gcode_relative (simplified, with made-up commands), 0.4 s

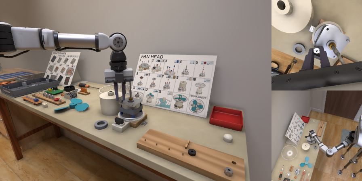R 767 55 915, 1 0 -100, 65 -76 0, 16. Base. Camera 314 -320 1140, 79 52 -32, 54 -84 -3

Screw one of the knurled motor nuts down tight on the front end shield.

G91 G1 X0.0 Y-0.1 Z0.0 A0.5 B0.5 C-44.8 S12.2
